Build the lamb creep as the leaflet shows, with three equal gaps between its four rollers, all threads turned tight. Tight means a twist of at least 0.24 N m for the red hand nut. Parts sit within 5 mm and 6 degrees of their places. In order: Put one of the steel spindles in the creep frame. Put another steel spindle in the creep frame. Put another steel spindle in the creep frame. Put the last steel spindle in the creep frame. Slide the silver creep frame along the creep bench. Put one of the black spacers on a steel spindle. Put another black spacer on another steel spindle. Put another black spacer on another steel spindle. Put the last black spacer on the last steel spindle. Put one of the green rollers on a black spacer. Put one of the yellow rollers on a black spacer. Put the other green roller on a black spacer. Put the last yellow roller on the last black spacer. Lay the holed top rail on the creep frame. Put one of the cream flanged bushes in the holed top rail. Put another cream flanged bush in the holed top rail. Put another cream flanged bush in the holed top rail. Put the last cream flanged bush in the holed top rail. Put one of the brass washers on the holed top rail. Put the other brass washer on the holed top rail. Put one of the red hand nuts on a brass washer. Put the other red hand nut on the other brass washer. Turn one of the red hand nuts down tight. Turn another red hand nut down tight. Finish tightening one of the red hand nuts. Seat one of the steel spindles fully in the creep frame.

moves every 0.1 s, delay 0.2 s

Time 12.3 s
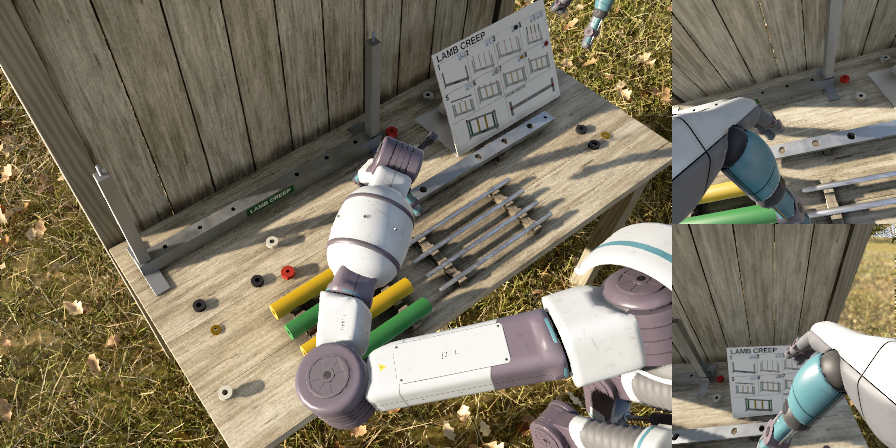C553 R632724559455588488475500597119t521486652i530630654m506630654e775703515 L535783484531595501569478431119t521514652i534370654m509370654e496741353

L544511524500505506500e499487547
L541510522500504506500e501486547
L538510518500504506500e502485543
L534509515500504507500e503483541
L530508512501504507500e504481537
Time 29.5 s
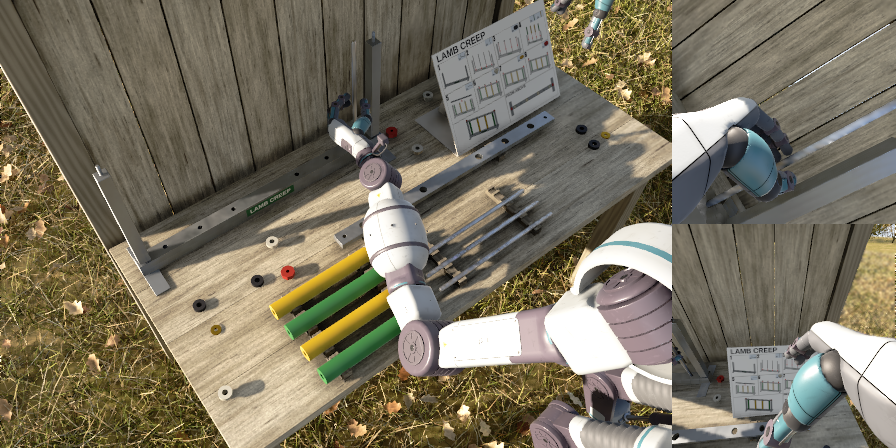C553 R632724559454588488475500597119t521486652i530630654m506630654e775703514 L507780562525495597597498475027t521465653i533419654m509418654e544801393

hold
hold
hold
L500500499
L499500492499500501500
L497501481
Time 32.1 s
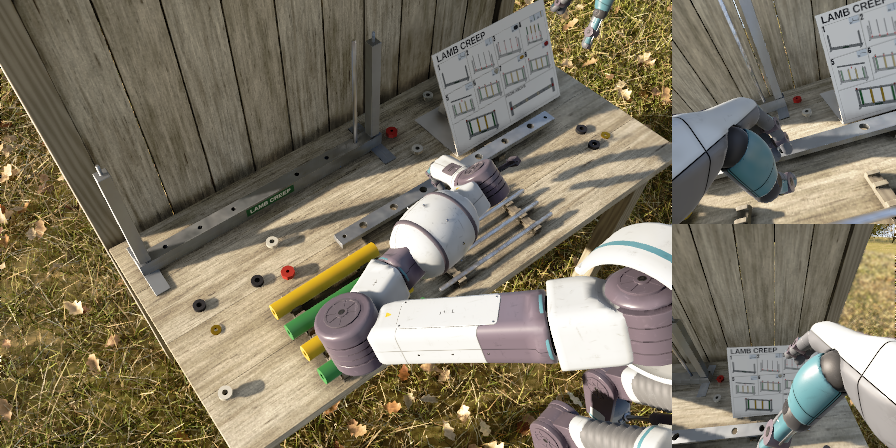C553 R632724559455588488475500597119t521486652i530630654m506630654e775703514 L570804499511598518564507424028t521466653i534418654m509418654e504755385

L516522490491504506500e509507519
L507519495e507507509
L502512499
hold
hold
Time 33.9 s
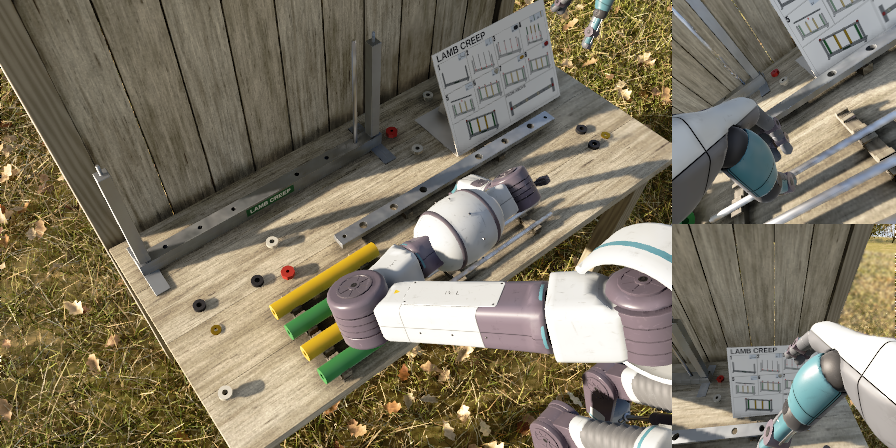C553 R632724559454588488475500597119t521486652i530630654m506630654e775703514 L579818492500600500558500418023t522463652i533419654m509420654e509761392

L500514500
L500507500
L500504500
hold
Lt500501500
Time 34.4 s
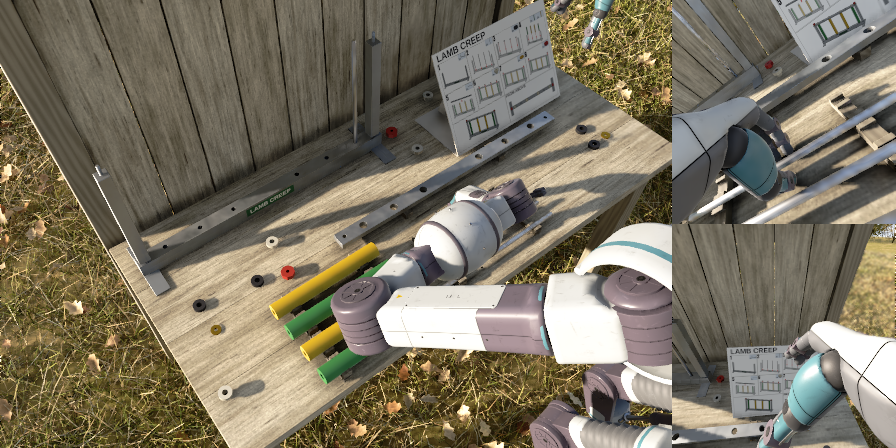C553 R632724559454588488475500597119t521486652i530630654m506630654e775703514 L579826492500600500558500418024t522464653i534420654m509420654e510763391

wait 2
L500497499t500497500i500503500m500503500
L500494499t500496500i500504500m500504500
L500494500i500504500
Lt500497500i500505500m500504500
Lt500497500i500504500m500504500
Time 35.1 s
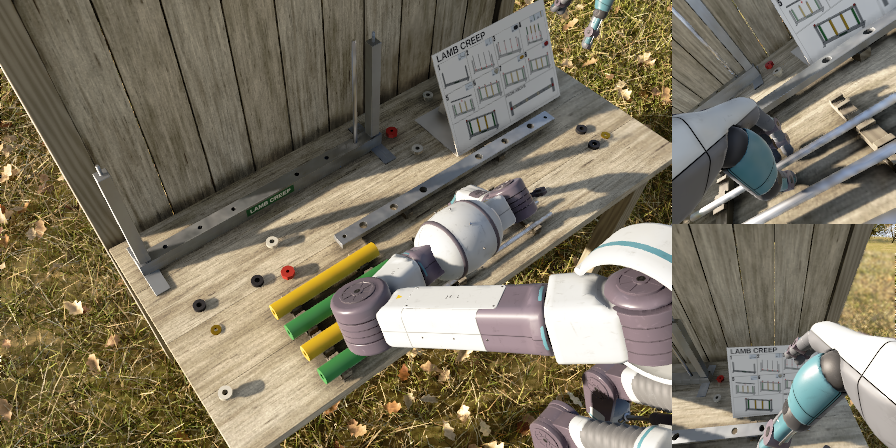C553 R632724559454588488475500597119t521486652i530630654m506630654e775703514 L579825492500600500558500418019t522461653i534422654m509422654e509763391

Lt500497500i500505500m500504500
Lt500497500i500505500m500504500
Lt500497500i500505500m500504500
Lt500501500i499500500m500501500
Lt500497499i499502499
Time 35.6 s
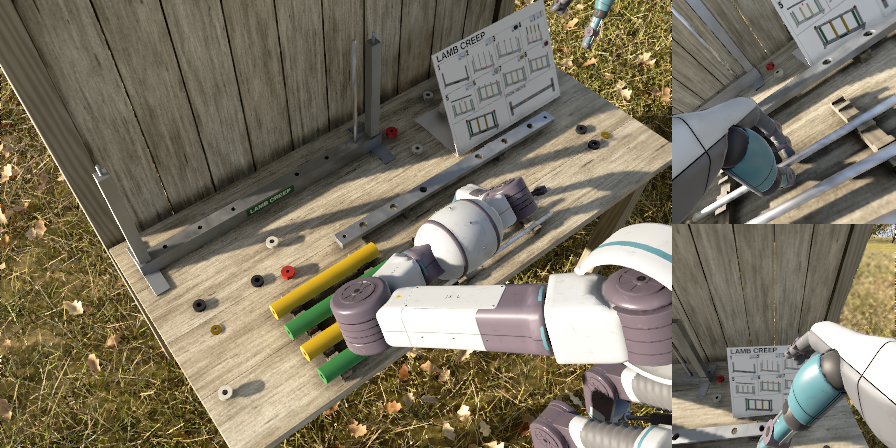C553 R632724559454588488475500597119t521486652i530630654m506630654e775703514 L579825492500600500558500418009t522458653i534429655m509428654e509763391

Lt500493498i499503499m500501499
Lt501490497i499505498m500503498
Lt501489497i499506498m499504498
L500498500t502484495i498509497m499507497
L499495500t502482494m499508496
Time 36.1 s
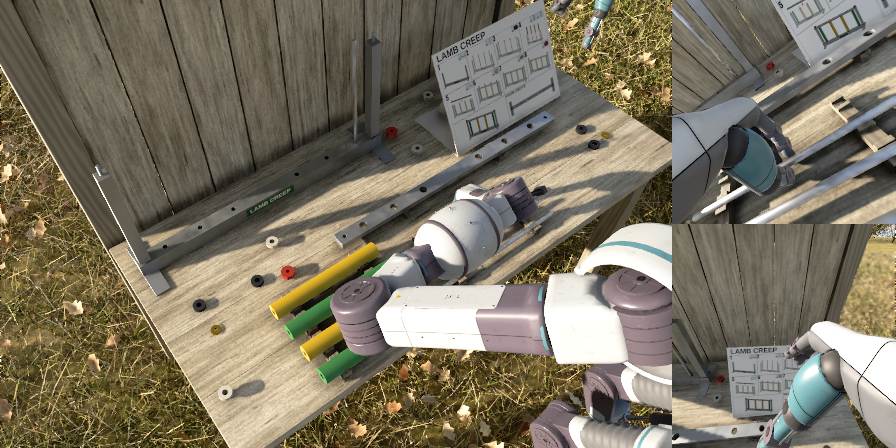C553 R632724559454588488475500597119t521486652i530630654m506630654e775703514 L579825492500600500558500418008t522457653i534429655m509428654e509763391

L498485500i498510496
L495473500501499500500t502482494e494487501
L481461500505496500500m500508497e487480490
L464455499510492500500e482477474
L448462496513489500500e481481457
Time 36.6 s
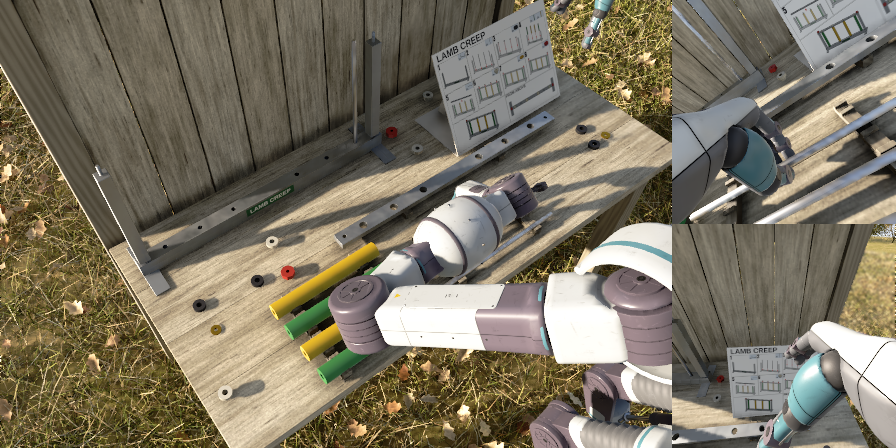C553 R632724560454588488475500597119t521486652i530630654m506630654e775703514 L576815492500600503560503420007t521456653i533429654m509429654e507758390

L438473496515487500500e484486448
L434482496517486500500e488490445
L434484496518486500500e492491448
L435485496517486500500e494492452
L435484496517486501500e497493457
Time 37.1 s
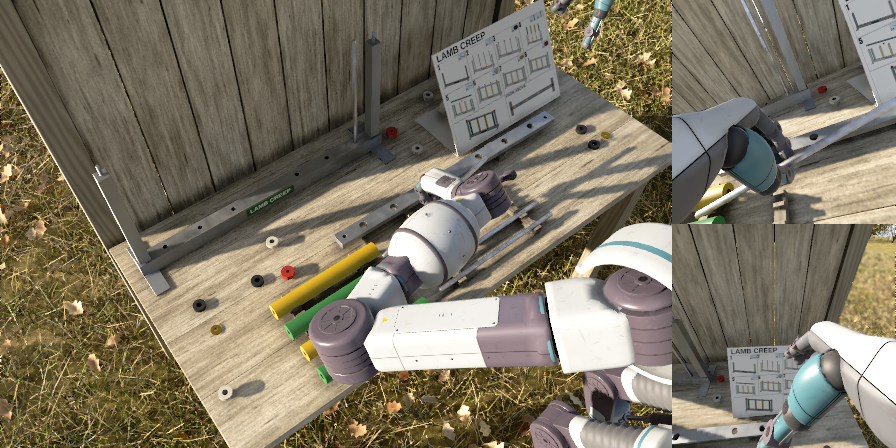C553 R632724559454588488475500597119t521486652i530630654m506630654e775703514 L549802491497596527574520436007t521456653i533429654m509429654e499751364

L435484496517486501500e499493462
L435484495518486501500e500493466
L435484494518485500500e501496470
L436485492518485500500e502497472
L437484491518485501500e503499477
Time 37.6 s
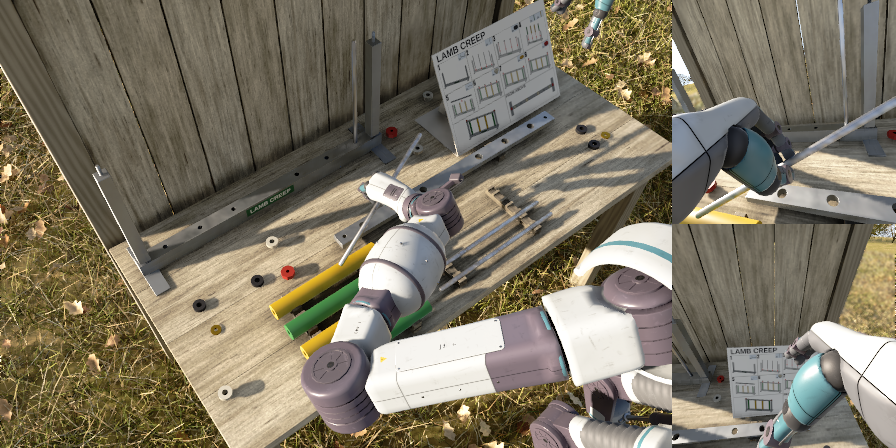C553 R632724559454588488475500597119t521486652i530630654m506630654e775703514 L511792490486582555588536469007t521456653i533430654m509429654e499747345

L437484490519485501500e504501481
L438484488519484501500e503501485
L438484486519484501500e503501488
L438484484519484501500e503503491
L439484483519484500500e503505495
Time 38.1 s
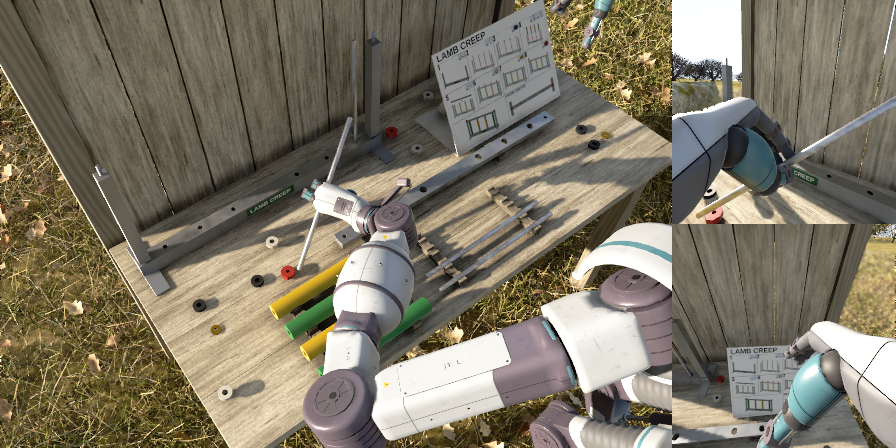C553 R632724559454588488475500597119t521486652i530630654m506630654e775703514 L477783485468561573591541506007t521456653i533430654m509429654e500746335

L440484481519483500500e502505498
L441483480520483500500i499509497m499509496e502505501
L441483478520483501500e502507503
L442483476520483501500e506519504
L443483476520483500500e513535506
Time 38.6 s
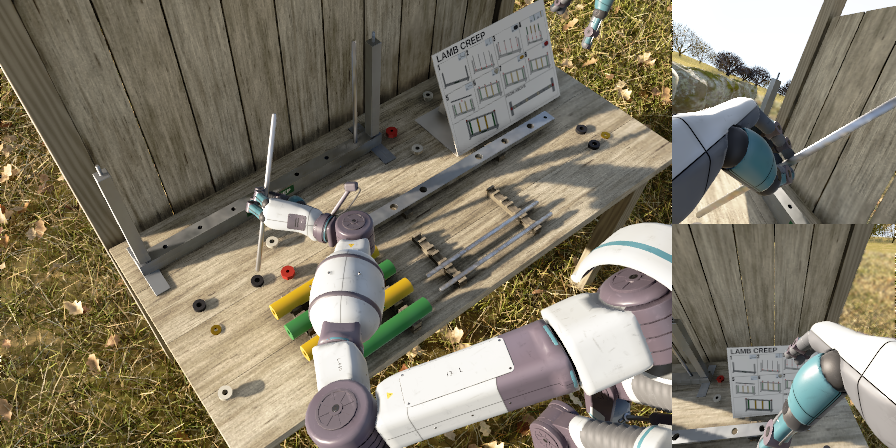C553 R632724559454588488475500597119t521486652i530630654m506630654e775703514 L448775476449537577585533541006t521456653i534430654m509429654e502748333

L443483477520483500500e519548513
L441483479520482500500e523553524
L440486483519483500500e524553539
L439489497517485501500e516537555
L442494513514487501500
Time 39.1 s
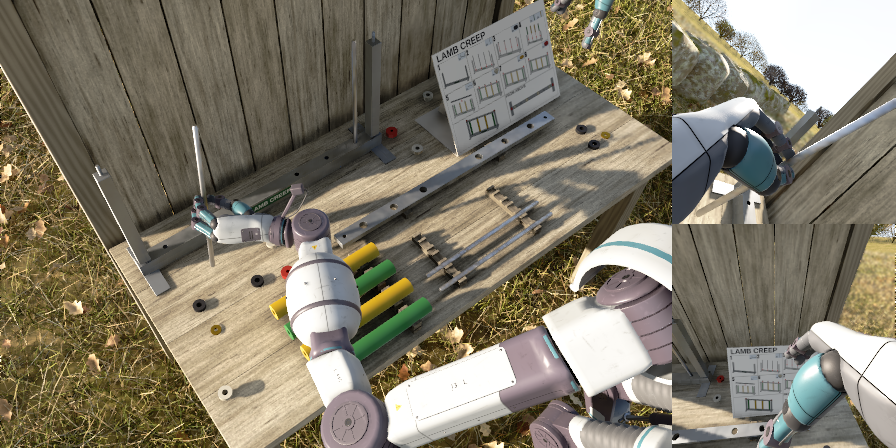C553 R632724559454588488475500597119t521486652i530630654m506630654e775703514 L417764464427511568569512572006t521456653i534430654m509429654e510770342

L454497526509492500500
L468500530504496500500e505505559
L481501526501498500500e506504546
L490502519e505503532
L496499510e502500517
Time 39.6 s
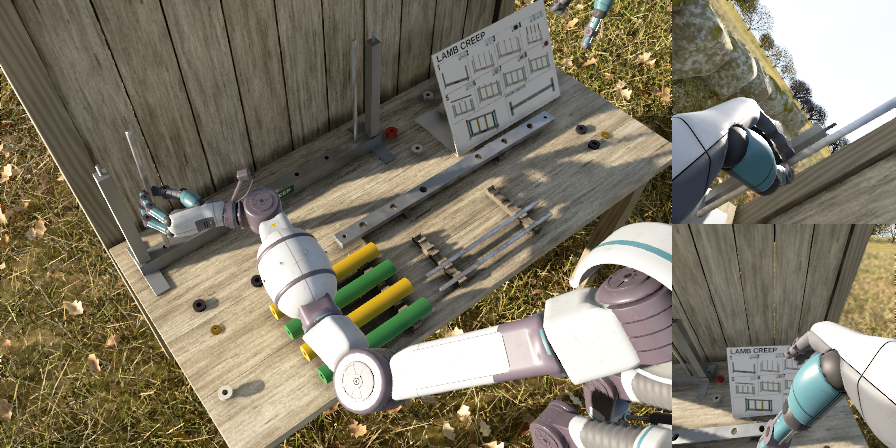C553 R632724560455588488475500597119t521486652i530630654m506630654e775703514 L391761472418499557557500582006t521456653i534430654m509429654e513775371

L500500504
hold
hold
hold
hold
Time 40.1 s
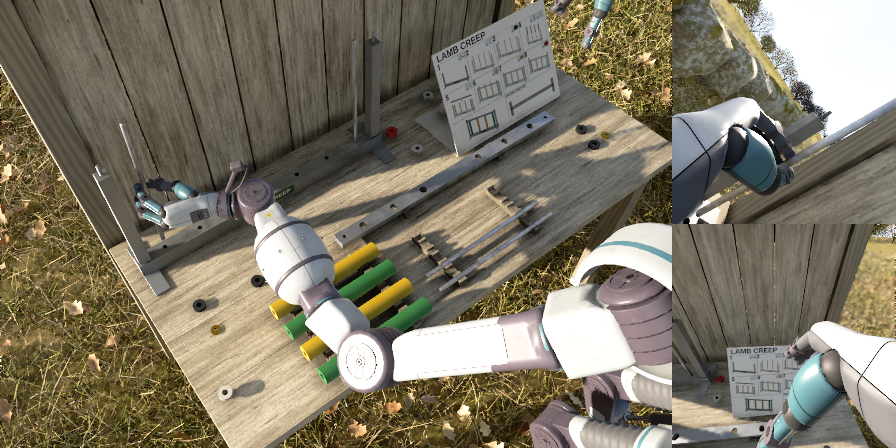C553 R632724559455588488475500597119t521486652i530630654m506630654e775703514 L389762475418499557557499582006t521456653i534430654m509429654e513775375

L500498501
Lt504482494i498508497m499509495
L501498500
hold
hold
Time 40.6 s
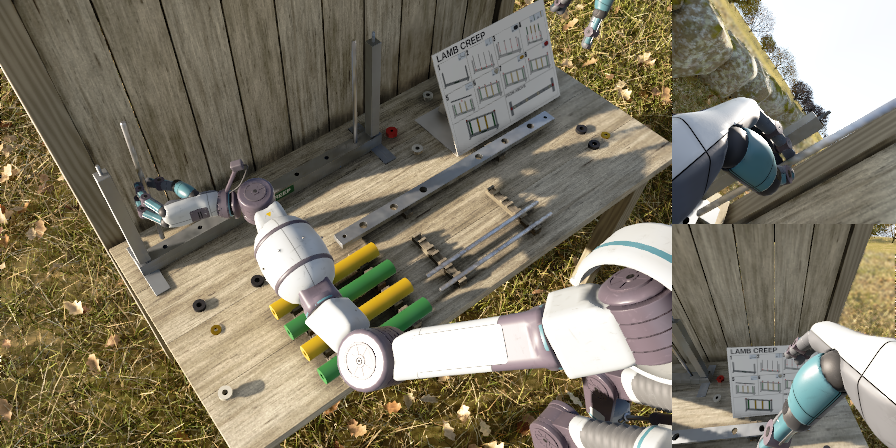C553 R632724559455588488475500597119t521486652i530630654m506630654e775703514 L389761476418500557557499582006t521456653i534430654m509429654e513775375

hold
L496504499e504504506
L492510499501500500500e509509511
L492514499e512512513
L495513499e511512512
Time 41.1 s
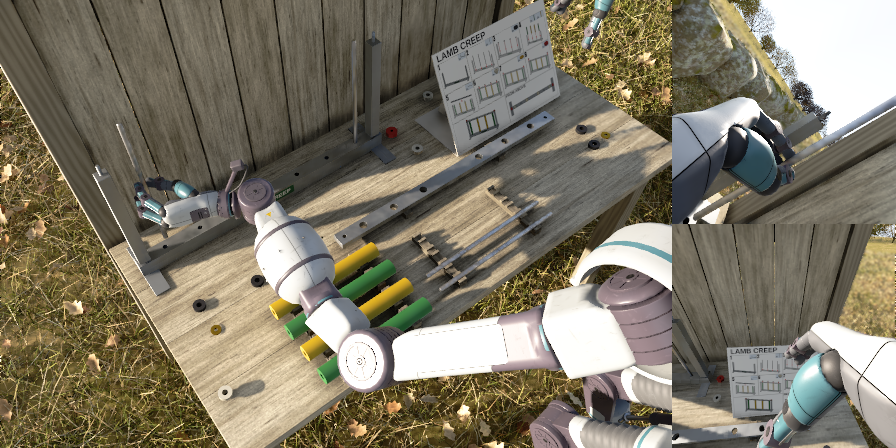C553 R632724559454588488475500597119t521486652i530630654m506630654e775703514 L388763475418499557557499582006t522456653i534430654m509429653e515777377

L498510499e509509508
L500506500e506506505
hold
L501500500
hold
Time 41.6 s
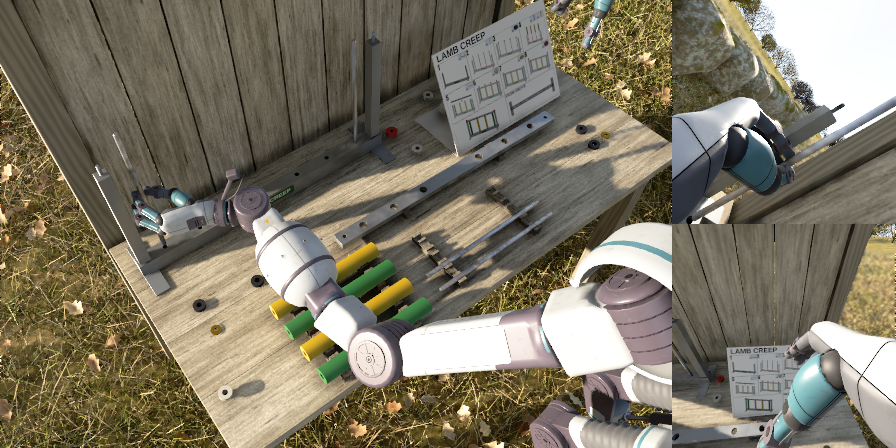C553 R632724559455588488475500597119t521486652i530630654m506630654e775703514 L386768475418499557557499582006t522456653i534430654m509429653e519781381

hold
hold
L501500500
L502501499
L502502499
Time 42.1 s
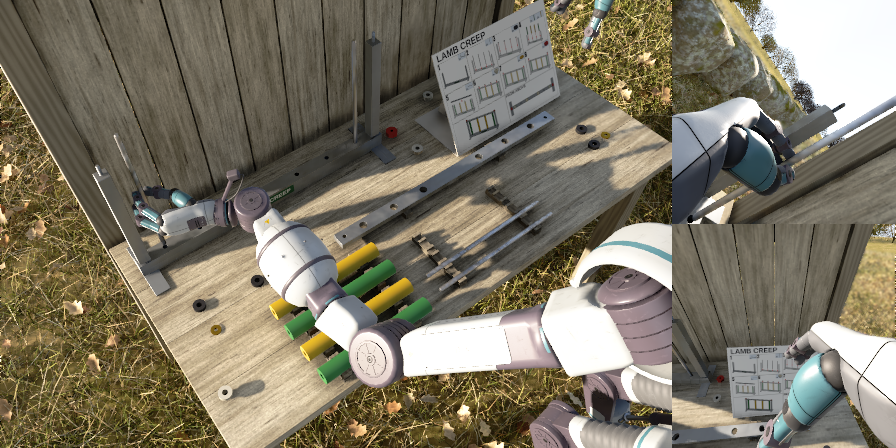C553 R632724559455588488475500597119t521486652i530630654m506630654e775703514 L386768475418499557557499582006t522456653i534430654m509429653e519781381

L502502499
L500503500e504504503
L499503500e505504505
L498503500e504503505
L498502500e503502504
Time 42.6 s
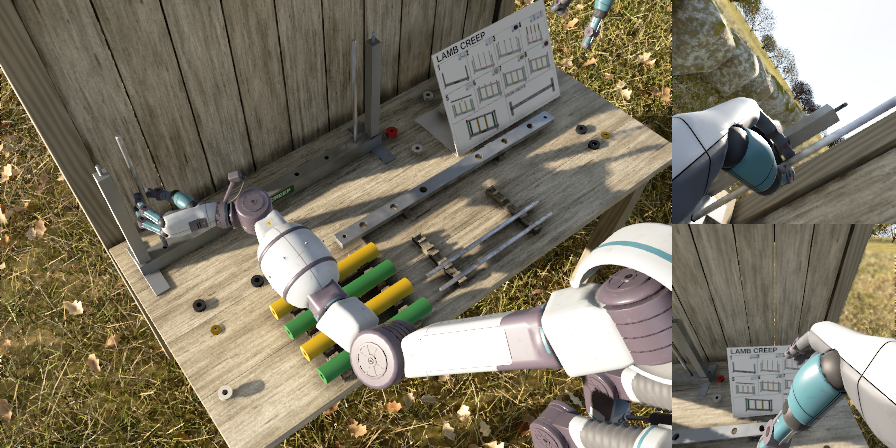C553 R632724559455588488475500597119t521486652i530630654m506630654e775703514 L387769475418499557557499582006t522456653i534430654m509429653e520783382

L499502500e503502505
L499502500e503502504
L499503500e502502503
L500504500e502502502
L500503500
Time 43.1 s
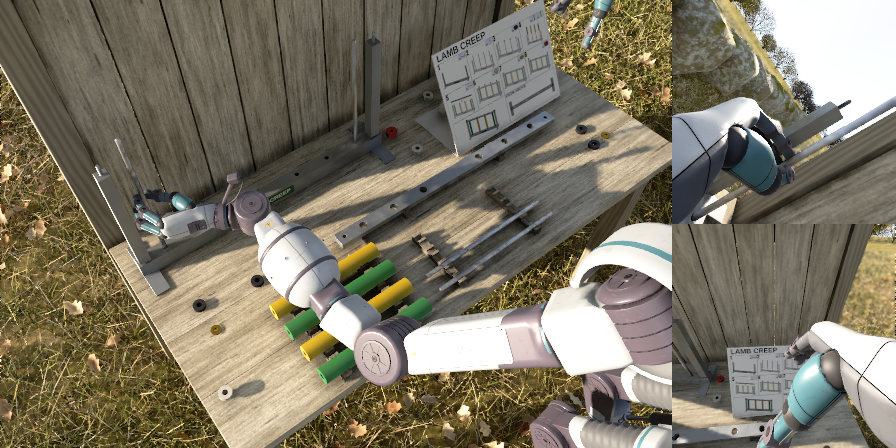C553 R632724559455588488475500597119t521486652i530630654m506630654e775703514 L386772475418499557557499582006t522456653i534430654m509429653e522784384

L500503500
L501505500500500499500
L501505500e504504503
L501504500e506505505
L500504500e506504506
